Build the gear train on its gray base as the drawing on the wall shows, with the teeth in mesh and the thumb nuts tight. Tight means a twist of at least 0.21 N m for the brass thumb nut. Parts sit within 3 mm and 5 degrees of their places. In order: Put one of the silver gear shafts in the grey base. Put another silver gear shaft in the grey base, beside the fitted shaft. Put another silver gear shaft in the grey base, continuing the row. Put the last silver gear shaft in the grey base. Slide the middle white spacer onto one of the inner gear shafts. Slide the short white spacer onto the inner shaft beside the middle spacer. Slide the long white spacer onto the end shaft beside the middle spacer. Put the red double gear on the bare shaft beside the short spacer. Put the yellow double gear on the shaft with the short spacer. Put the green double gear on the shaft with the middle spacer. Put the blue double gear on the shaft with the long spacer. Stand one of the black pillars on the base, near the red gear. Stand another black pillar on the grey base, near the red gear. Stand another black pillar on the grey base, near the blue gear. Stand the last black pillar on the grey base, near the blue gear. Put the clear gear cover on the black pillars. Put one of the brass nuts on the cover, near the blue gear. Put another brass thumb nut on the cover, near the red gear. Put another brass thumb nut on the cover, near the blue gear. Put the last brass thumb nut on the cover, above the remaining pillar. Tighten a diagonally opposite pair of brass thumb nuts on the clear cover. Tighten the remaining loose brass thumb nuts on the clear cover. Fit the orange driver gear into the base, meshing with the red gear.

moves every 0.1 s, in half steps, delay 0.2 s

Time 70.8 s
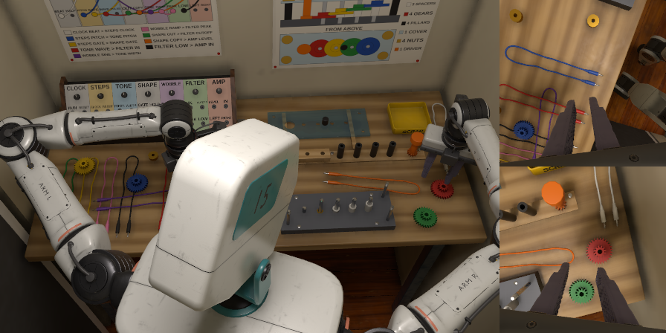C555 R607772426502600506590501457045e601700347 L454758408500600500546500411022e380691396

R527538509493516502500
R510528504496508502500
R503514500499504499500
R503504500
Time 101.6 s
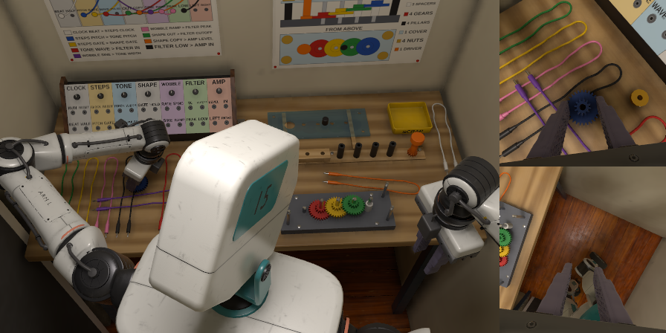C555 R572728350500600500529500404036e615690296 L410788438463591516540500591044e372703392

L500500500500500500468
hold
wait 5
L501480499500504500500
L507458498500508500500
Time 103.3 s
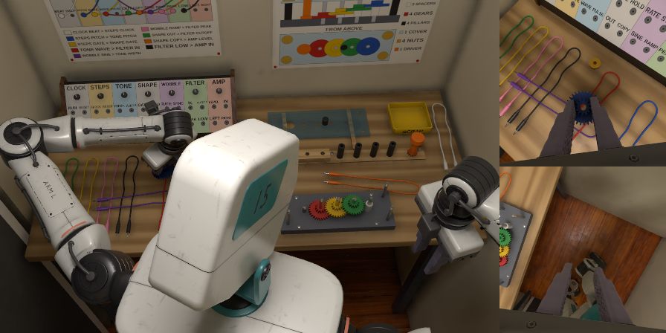C555 R572728350500600500529500404036e615690296 L437767434472591530573500569025e383692399

L592492487499534499500e556482525
L590494489500536497500e557482521
L590494489501536499500
L589496487500536500500
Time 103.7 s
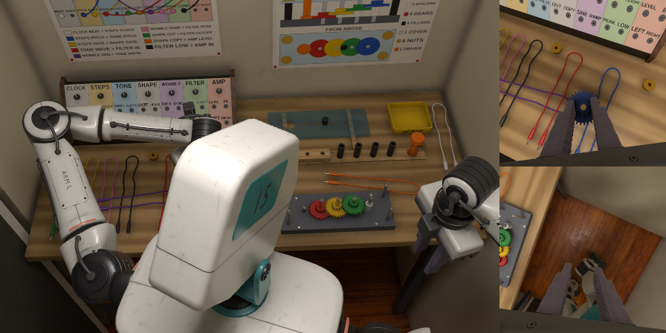C555 R572728350500600500529500404036e615690296 L457765431481591536589500546025e397688405

L586496487500534500500
L586496487500534497500
L587496486500536497500e551494510
L586496487500536500500e555494508
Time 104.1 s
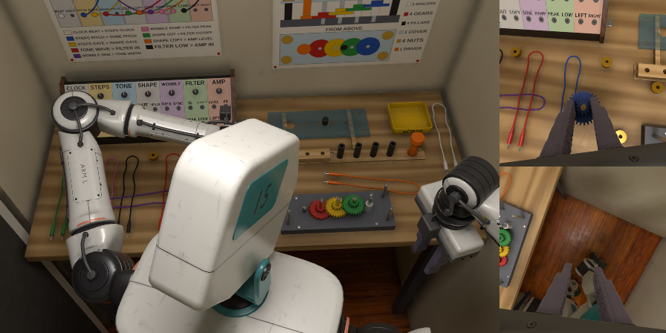C555 R572728350500600500529500404036e615690296 L477764428491591540598500521025e410688409

L587496486500536500500e554496507
L587496486500536497500e551500504
L587496486500536497500e552502503
L589496484500534500500e554504501
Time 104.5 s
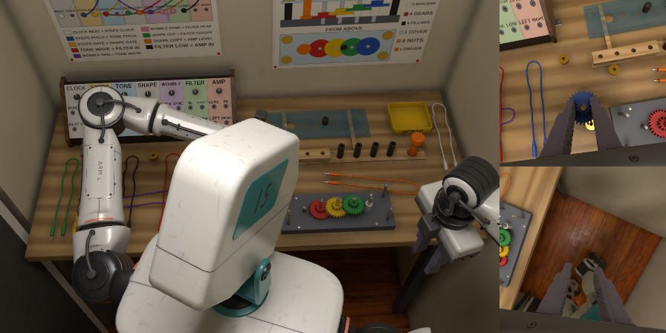C555 R572728350500600500529500404036e615690296 L497763425503591541600500493025e422686410

L590496486500534500500e555506500
L591496484501536499500e551506498
L593494483500536497500e554506495
L593496483500536497500e556510493
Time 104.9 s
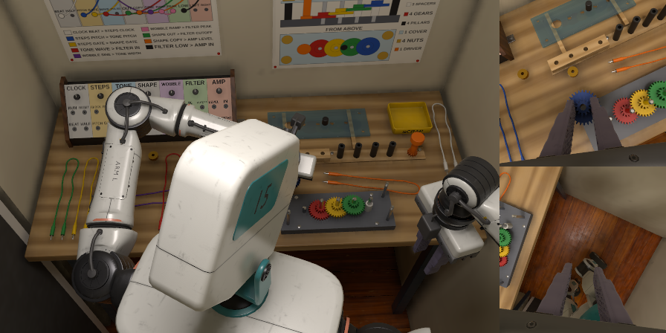C555 R572728350500600500528500404036e615690296 L517762421513591538594501466025e435688410

L596496483501536499500e559512490
L600494481501534499500e565514487
L604496480501534499500e569516482
L606500481500534497500e570520478
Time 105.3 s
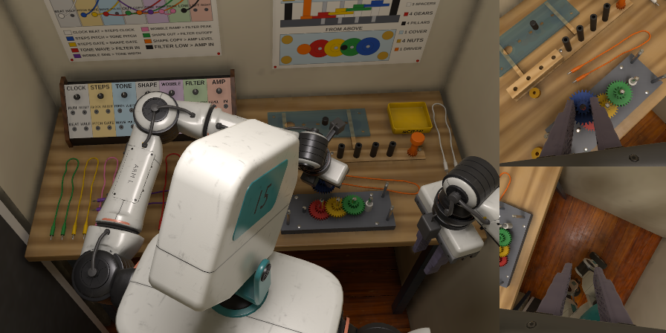C555 R572728350500600500529500404036e615690296 L538761417523592533582500442025e449690407

L598510483500532497500
L583522485501526499500
L551526490501518499500
L523524496501510499500
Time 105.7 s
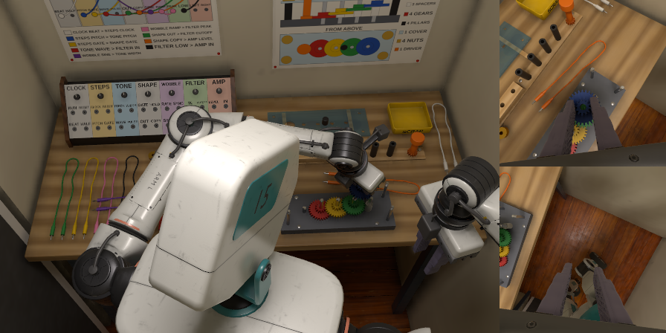C555 R572728350500600500529500404036e615690296 L560764413530592526565500424025e465696402

L506516500
hold
hold
L499500501
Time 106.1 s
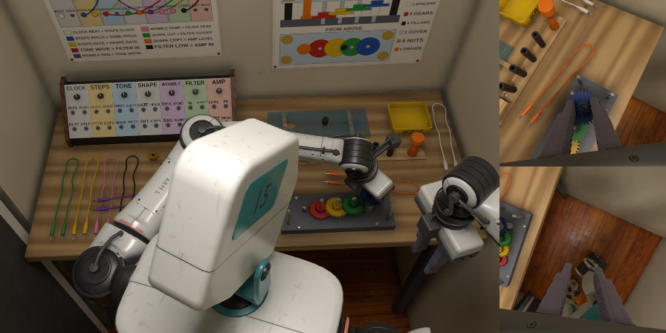C555 R572728350500600500529500404036e615690296 L563767412532591525562500422025e467699401

hold
hold
L500510500
L499518501500502500500
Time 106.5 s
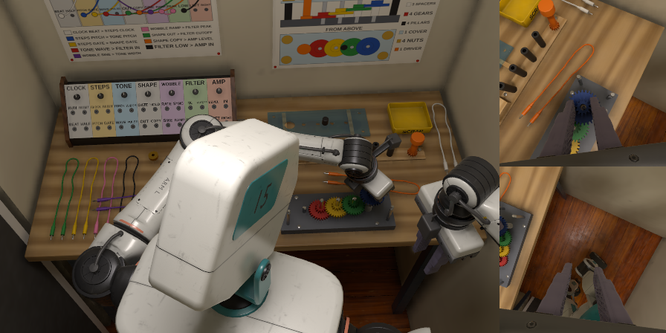C555 R572728350500600500529500404036e615690296 L563767412532591525562500422025e467699401

L499526501
L500530500
L501530499
L500526500
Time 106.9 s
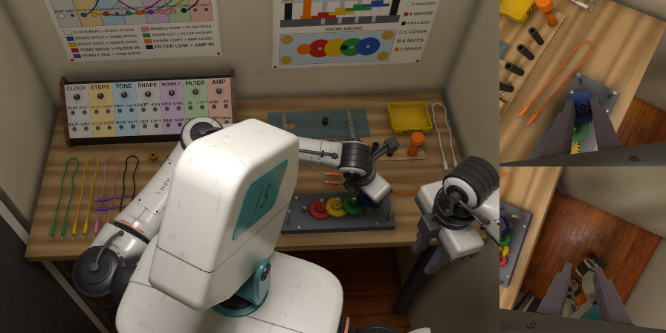C555 R572728350500600500529500404036e615690296 L563772413532591525561500421025e467702401

L500514500e501498499
L500504500e501494499
hold
hold
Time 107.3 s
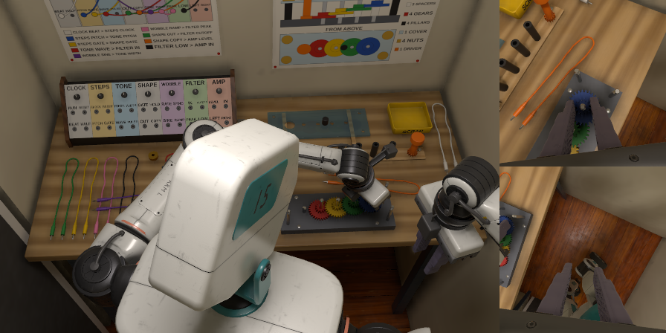C555 R572728350500600500529500404036e615690296 L563776413532591525561500421025e467703401

L500502500500500500510
hold
hold
hold
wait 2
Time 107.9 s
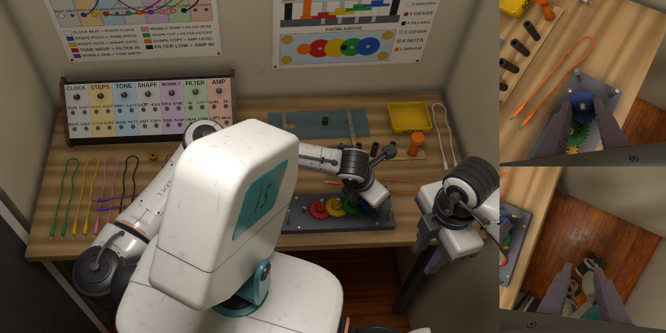C555 R572728350500600500529500404036e615690296 L563776413532591525561500421035e467703401

R499504510500498500500 L500490500
R494512527501496499500 L500472500
R488522554500494497500 L492460500499500501500
R483532580500492497500e488470563 L477454501497500503500
R480538594501488496500e484470573 L453460500496500504500
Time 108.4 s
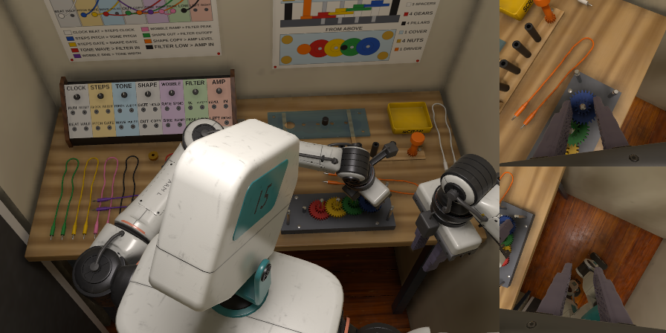C555 R571730354500600500531500405036e615688301 L563772412532591525561500421035e466700401

R479540598504488496500e478476579 L422474498495500506500
R478540600505486494500 L404486495493500507500
R478540600505486494500 L397492496492500509500
R479540601504486496500 L397494496493500510500e420482521
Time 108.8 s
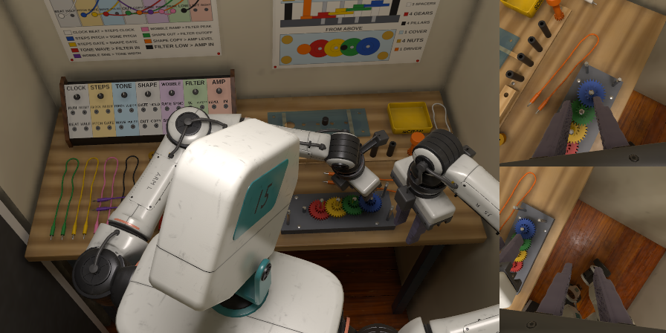C555 R567738375504600500539499408036e610682319 L549765412529593522561500421035e453695407

R479540601504484496500 L395494495492500512500e423484515
R479540598507484496500 L395496495492500512500e421488511
R481540600507484496500 L395496495492500512500e420492507
R479538601505484494500 L395494495491500513500e421494503
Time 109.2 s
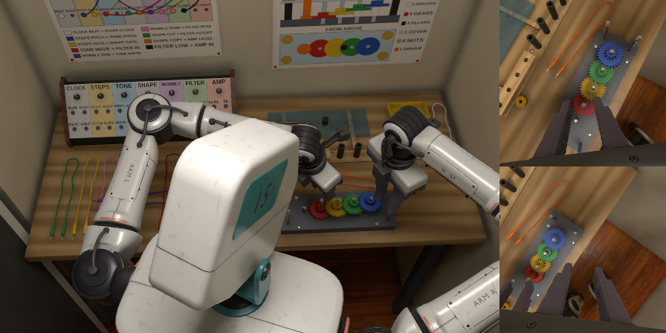C555 R562747397507600503549499413036e602682338 L526763411523596517561500421035e435692411

R479538601505486494500 L395494495489500512500e419496498
R479540601507486496500 L395494495489500512500
R479540601507484496500 L395494495492498512500
R479540601507484496500 L395494495492500512500
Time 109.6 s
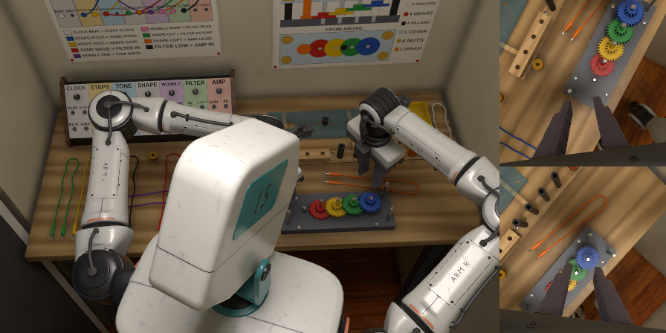C555 R558756419511599506559499419036e590686354 L503761410515598511561499421035e416691411

R479540601507486496500 L394494496492500512500
R479540598507488496500 L395494495492500512500e421500473
R480544594507488496500 L398494495492500512500e425500468
R486550580507490496500 L402494496493500510500e425508466
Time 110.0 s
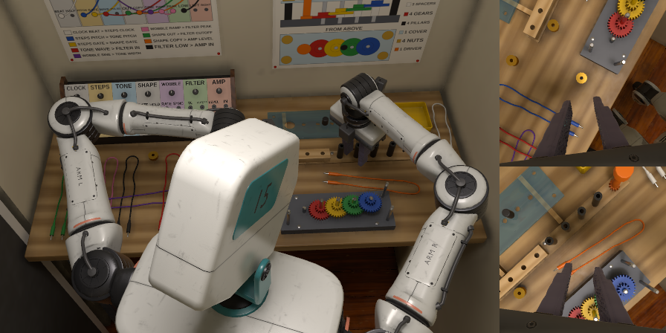C555 R553765441513599510567499426036e574695368 L480760409508600506562500421035e397692406

R489556556506492497500 L409494497493500507500e432512464
R495554531503494497500 L426494497495500506500e448508468
R500540514 L452498496497500506500
R502524504503500500500 L474500498499500504500
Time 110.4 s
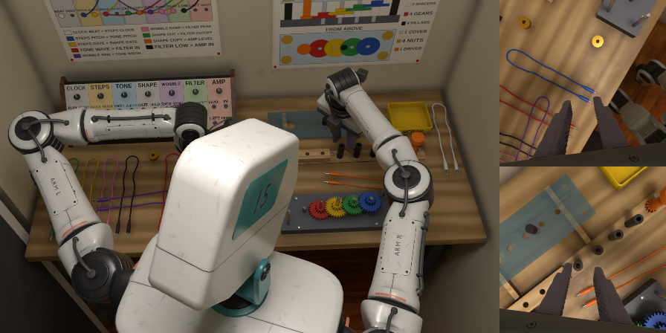C555 R549777456514598514573499431036e559705375 L459758409503600501562499421035e382694398

R501510501 L489500500
hold
hold
R500500500500500500464
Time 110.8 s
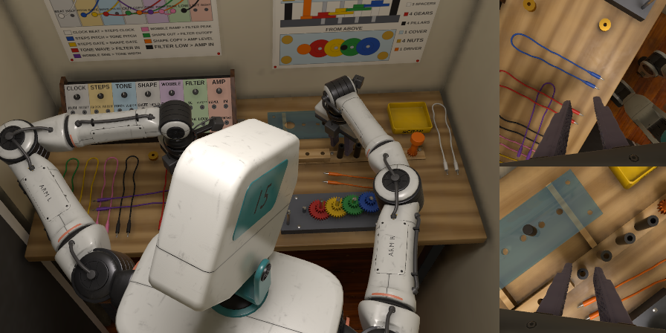C555 R550782457514598515573500431036e560707375 L454758408500600500561500421035e379695397

hold
hold
hold
hold
hold
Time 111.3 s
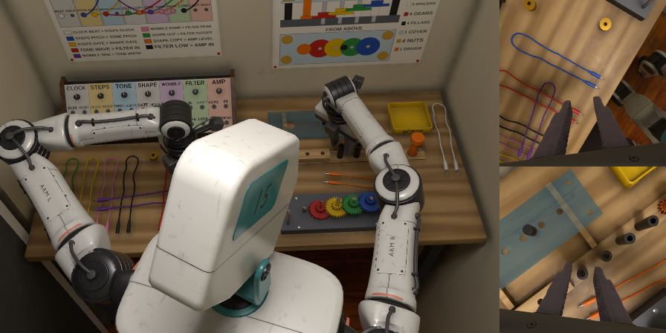C555 R550782457514598515573500431018e560707375 L454758408500600500561500421035e380695397

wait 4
R500482500
R499464499
R491452492
R482446484
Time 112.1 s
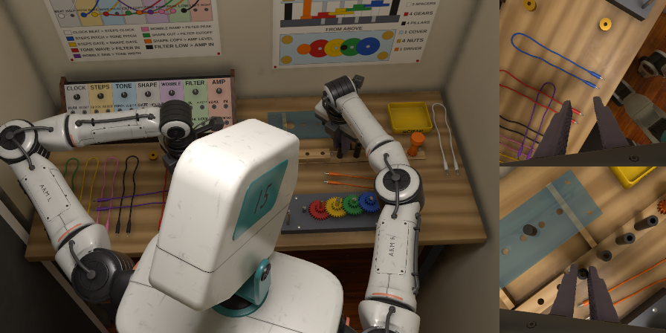C555 R550779457514598515573500432017e560705374 L454758408500600500561500421035e380695397

R466448466
R450454451
R441462440
R436468434e514456485
